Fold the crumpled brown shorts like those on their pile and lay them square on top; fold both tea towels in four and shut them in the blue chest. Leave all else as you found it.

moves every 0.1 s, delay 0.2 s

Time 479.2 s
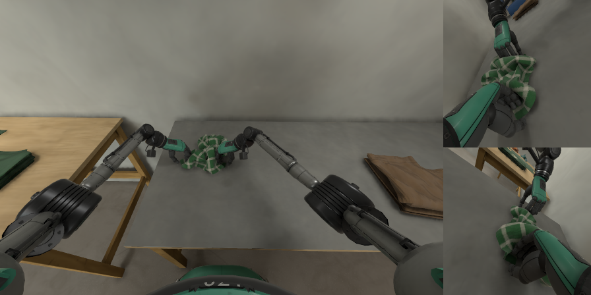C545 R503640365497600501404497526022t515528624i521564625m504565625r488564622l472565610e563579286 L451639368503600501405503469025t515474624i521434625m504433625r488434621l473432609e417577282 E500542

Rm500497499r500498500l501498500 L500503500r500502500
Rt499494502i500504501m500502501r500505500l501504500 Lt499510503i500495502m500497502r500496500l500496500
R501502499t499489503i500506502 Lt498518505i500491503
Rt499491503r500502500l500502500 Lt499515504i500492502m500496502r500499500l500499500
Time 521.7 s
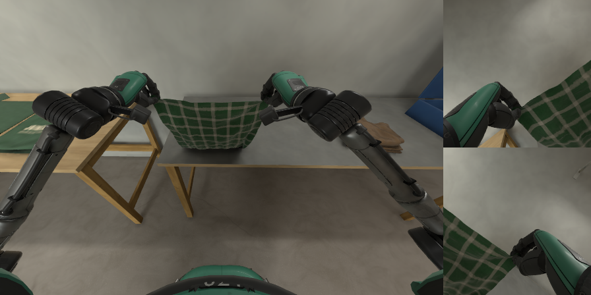C545 R533547351489574567487433573000t516549621i524556626m504553625r488549622l472551609e604574265 L452547351512574566487568427000t513452621i517443625m504445624r488448622l472446609e393579255 E500542

R500459496503500501500 L500459495503500500500
R501460496503500500500 L499459496503500500500
R500460496503500500500e495480520 L500460497
R500460496503500501500 L500460497502500499500
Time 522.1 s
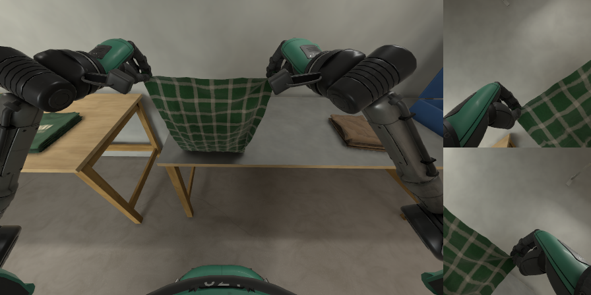C545 R533530349488571569488430570000t516549621i524556626m504553625r488549622l472551609e602569274 L452530349512571569487570430000t513452621i517443625m504445624r488448622l472446609e393572264 E500542

R500459496503500501500 L500460496503500499500
R501461496 L500460496503500499500
R500467497502500500500 L500467497503500499500
R500476498502500500500 L500476498
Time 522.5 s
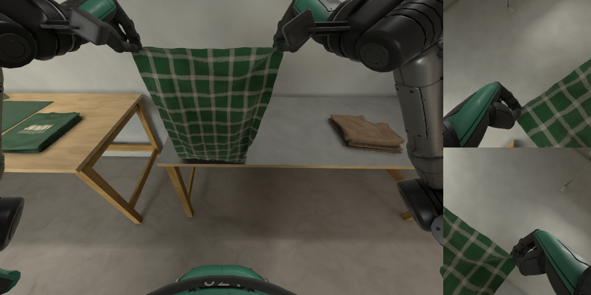C545 R533514348488568572488427567000t516549621i524556626m504553625r488549622l472551609e599560282 L452514348513568572488573433000t513452621i517443625m504445624r488448622l472446609e395564273 E500542

R500488499 L500488499
L500495499
hold
R500499500
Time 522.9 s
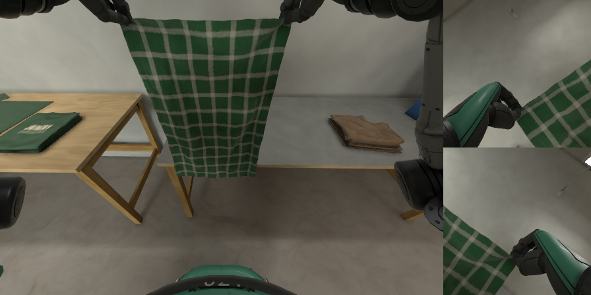C545 R533506347488567573488426566000t516549621i524556626m504553625r488549622l472551609e597557285 L452506347513567573489574434000t513452621i517443625m504445623r488448622l472446609e396560277 E500542

hold
hold
hold
hold
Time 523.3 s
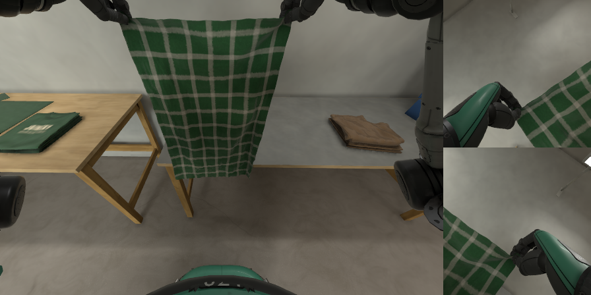C545 R533506347488567573488426566000t516549621i524556626m504553625r488549622l472551609e597557285 L452506347513567573489574434000t513452621i517443625m504445623r488448622l472446609e396561277 E500542

hold
hold
hold
hold
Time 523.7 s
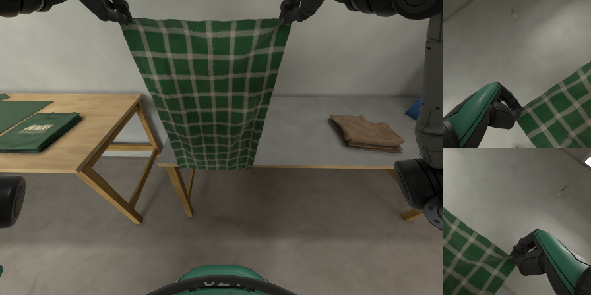C545 R533506347488567573488426566000t516549621i524556626m504553625r488549622l472551609e597557285 L452506347513567573489574434000t513452621i517443625m504445623r488448622l472446609e396561277 E500542

hold
hold
hold
hold
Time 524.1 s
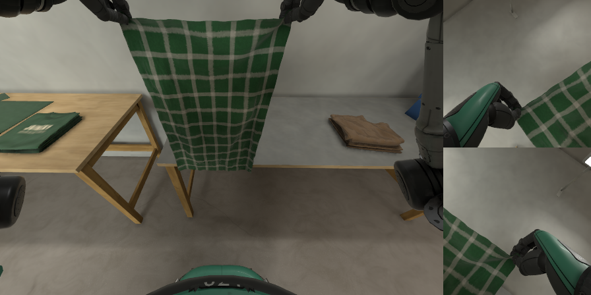C545 R533506347488567573488426566000t516549621i524556626m504553625r488549622l472551609e597557285 L452506347513567573489574434000t513452621i517443625m504445623r488448622l472446609e396561277 E500542

hold
hold
hold
hold
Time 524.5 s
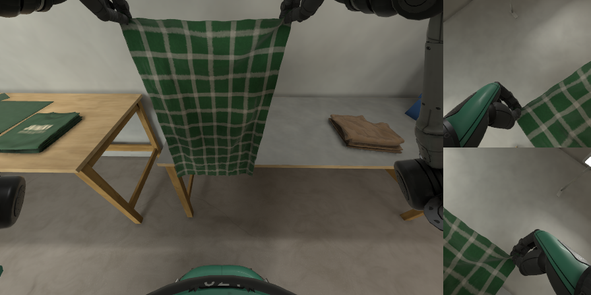C545 R533506347488567573488426566000t516549621i524556626m504553625r488549622l472551609e597557285 L452506347513567573489574434000t513452621i517443625m504445623r488448622l472446609e396561277 E500542

hold
hold
hold
hold
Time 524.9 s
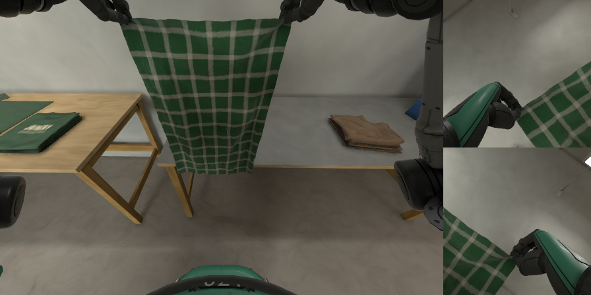C545 R533506347488567573488426566000t516549621i524556626m504553625r488549622l472551609e597557285 L452506347513567573489574434000t513452621i517443625m504445623r488448622l472446609e396561277 E500542

hold
hold
hold
hold
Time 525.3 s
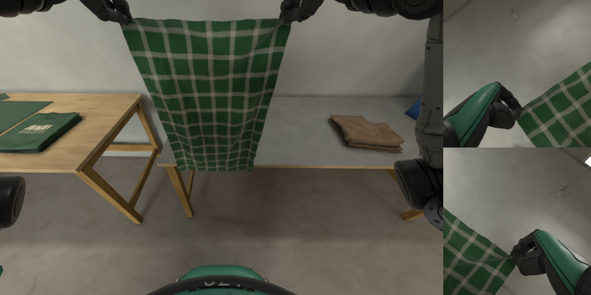C545 R533506347488567573488426566000t516549621i524556626m504553625r488549622l472551609e597557285 L452506347513567573489574434000t513452621i517443625m504445623r488448622l472446609e396561277 E500542

hold
hold
hold
hold
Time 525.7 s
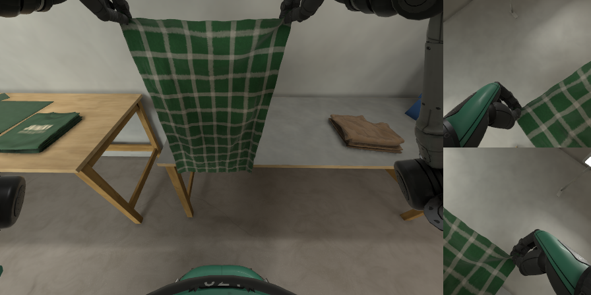C545 R533506347488567573488426566000t516549621i524556626m504553625r488549622l472551609e597557285 L452506347513567573489574434000t513452621i517443625m504445623r488448622l472446609e396561277 E500542

hold
hold
hold
hold
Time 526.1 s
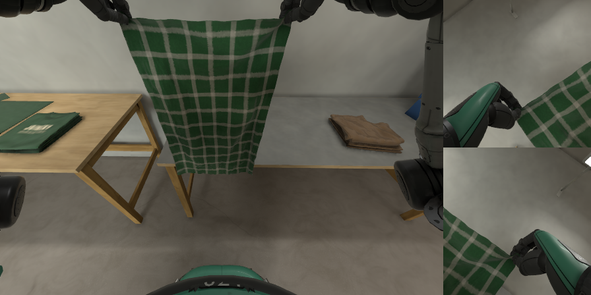C545 R533506347488567573488426566000t516549621i524556626m504553625r488549622l472551609e597557285 L452506347513567573489574434000t513452621i517443625m504445623r488448622l472446609e396561277 E500542

hold
hold
hold
hold
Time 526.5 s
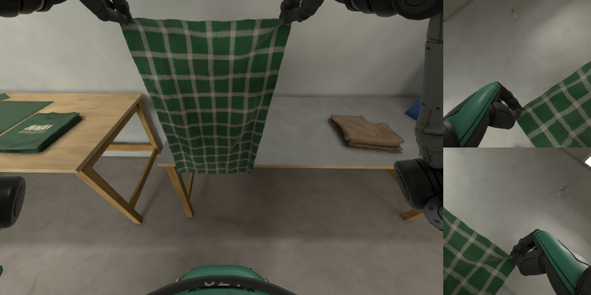C545 R533506347488567573488426566000t516549621i524556626m504553625r488549622l472551609e597557285 L452506347513567573489574434000t513452621i517443625m504445623r488448622l472446609e396561277 E500542

hold
hold
hold
hold
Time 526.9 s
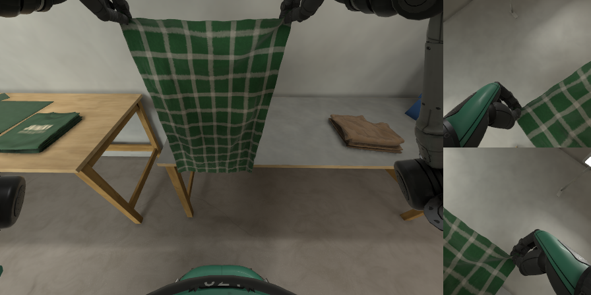C545 R533506347488567573488426566000t516549621i524556626m504553625r488549622l472551609e597557285 L452506347513567573489574434000t513452621i517443625m504445623r488448622l472446609e396561277 E500542

R500507499 L500507500
R500516500499500500500 L500515500499500501500
R500527500498500500500 L500526500498500501500
R500532501497500500500 L500533500498500501500
R500536501497500499500 L500537501497500500500
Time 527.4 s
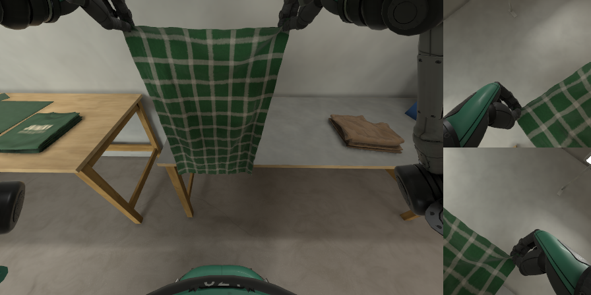C545 R533512347488568572488427567000t516549621i524556626m504553625r488549622l472551609e598560282 L452511347513568572488573433000t513452621i517443625m504445624r488448622l472446609e395564274 E500542

R500537501497500499500 L500537501497500500500
R500538501497500500500 L500537502497500501500
R500537502497500500500e509514479 L500538502497500501500
R499537503e509513479 L500537503
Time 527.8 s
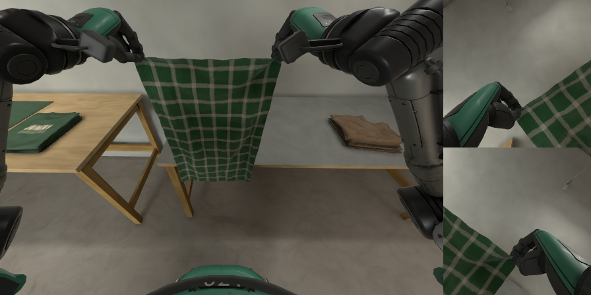C545 R533527348488571569488430570000t516549621i524556626m504553625r488549622l472551609e602568274 L452527348512571570488571430000t513452621i517443625m504445624r488448622l472446609e393572265 E500542

R500537503498500499500 L500537503498500500500
R500537504 L500538504
R500536506499500500500 L500537506498500501500
R500537507499500500500 L500537507
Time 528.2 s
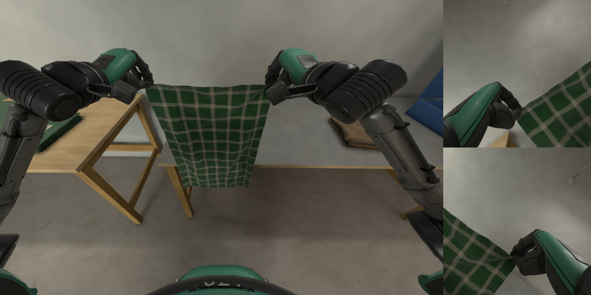C545 R533542349489573567487432572000t516549621i524556626m504554625r488549622l472551609e605573266 L452542349512573568487569428000t513452621i517443625m504445624r488448622l472446609e393578256 E500542

R500535508498500500500 L500535507
R500529507 L500529506499500500500
R500521505 L500521505
R500511502 L500512503
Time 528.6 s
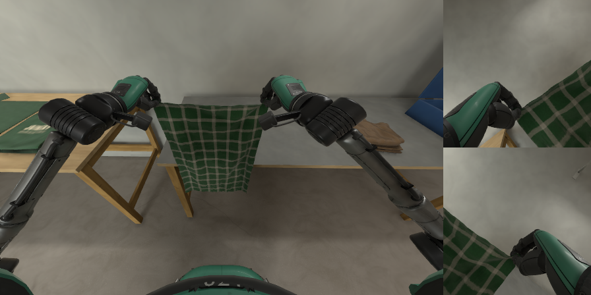C545 R533556352488574566487433573000t516549621i524556626m504554625r488549622l472551609e605578260 L452556352512574566487567427000t513452621i517443625m504445624r488448622l472446609e394583249 E500542

hold
hold
hold
hold
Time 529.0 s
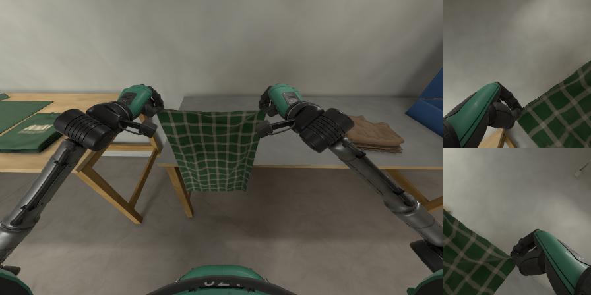C545 R533559353488574566487433573000t516549621i524556626m504554625r488549622l472551609e605579258 L452559353512574566487567427000t513452621i517443625m504445624r488448622l472446609e395584247 E500542

hold
B501500500
B506500500
B514500500
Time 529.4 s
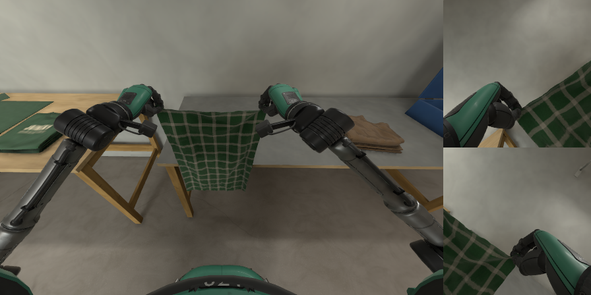C545 R533559353488574566487433573000t516549621i524556626m504554625r488549622l472551609e605579258 L452559353512574566487567427000t513452621i517443625m504445624r488448622l472446609e395584248 E500542

R500501502 B523500501
B530500501
B535500501
B539500500
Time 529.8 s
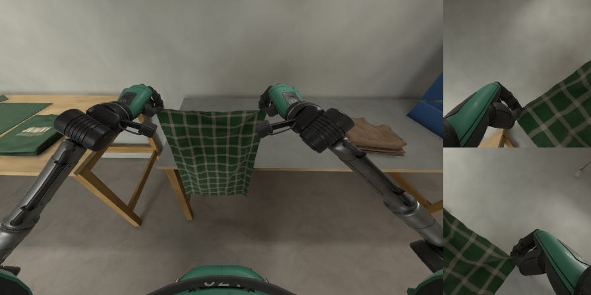C545 R533559353489574566487433573000t516549621i524556626m504554625r488549622l472551609e605579259 L452559353512574566487567427000t513452621i517443625m504445624r488448622l472446609e395584248 E500542

B542500501
B542500501
B541500501
B539500501
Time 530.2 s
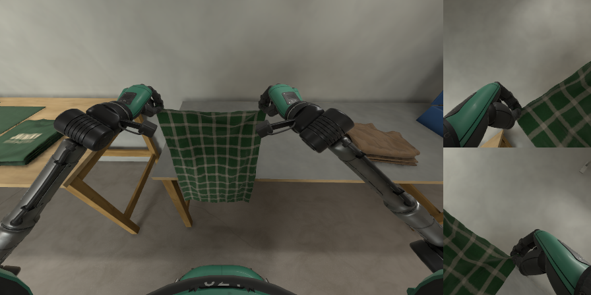C545 R533559353488574566487433573000t516549621i524556626m504554625r488549622l472551609e605579258 L452559353512574566487567427000t513452621i517443625m504445624r488448622l472446609e395584248 E500542

B535500501
B529500501
B522500500
B514500500
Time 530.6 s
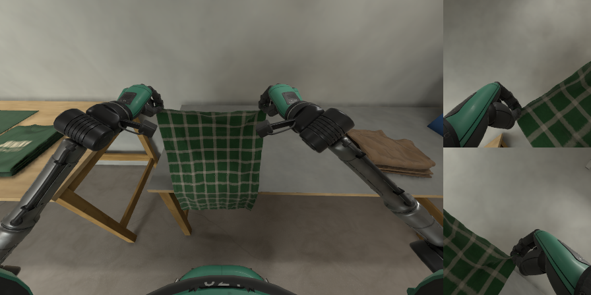C545 R533560352488574566487433573000t516549621i524556626m504554625r488549622l472551609e605579257 L452560353512574566487567427000t513452621i517443625m504445624r488448622l472446609e395584247 E500542

hold
hold
hold
B501500500
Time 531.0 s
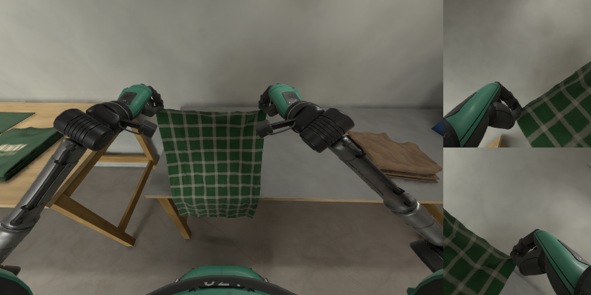C545 R533560352488574566487433573000t516549621i524556626m504554625r488549622l472551609e605579258 L452560353512574566487567427000t513452621i517443625m504445624r488448622l472446609e395584247 E500542

R500500503 L500500503
R500501508 L500501508
R500500512 L500500512
R500499516 L500499516
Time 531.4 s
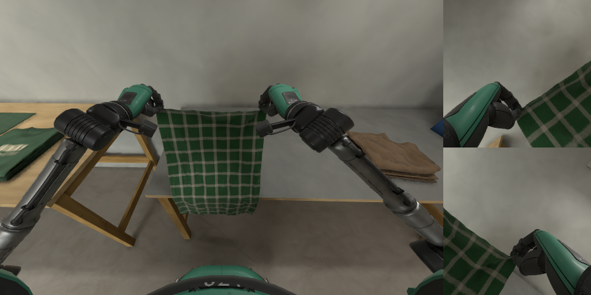C545 R533559353488574566487433573000t516549621i524556626m504554625r488549622l472551609e604579259 L452560354512574566487567427000t513452621i517443625m504445624r488448622l472446609e395584248 E500542

R500499520 L500499520
R500500524 L500500524
R501500525 L500499525
R501499524 L500499525
